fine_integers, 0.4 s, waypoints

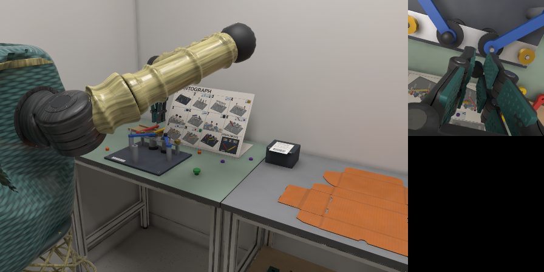R 697 -64 157, 1 0 -100, 13 99 0, 13. Base. Camera -446 -786 563, 86 37 -34, 41 -91 3
69688,-6357,15655,2113,31294,-7,1341,0,0,0

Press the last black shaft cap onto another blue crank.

68247,-4085,12855,2120,31340,32,0,-6,1,-2
